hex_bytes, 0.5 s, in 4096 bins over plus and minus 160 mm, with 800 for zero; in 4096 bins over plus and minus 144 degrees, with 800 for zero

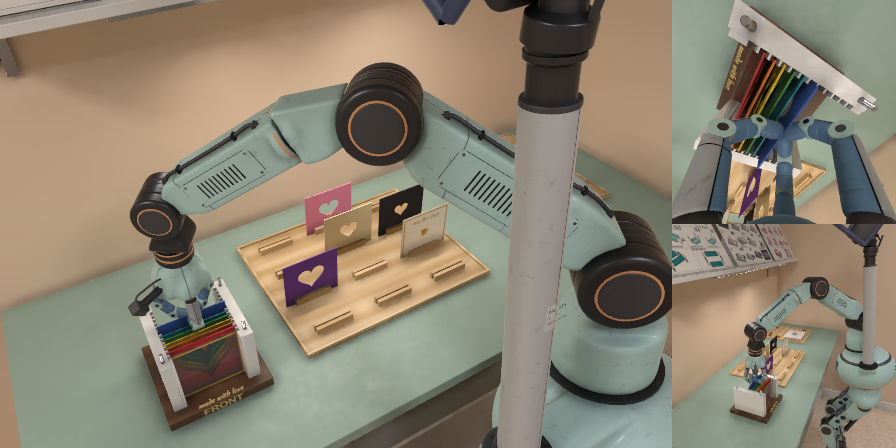R -275 740 678, -3 100 5, -49 -6 87, 0, tips 0 -10 132, 5 4 132, -6 4 132. Base. Camera 876, -2 62 78, 100 4 0

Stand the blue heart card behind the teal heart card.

80080B780800800800FD480078384389686986D76C861871800800800
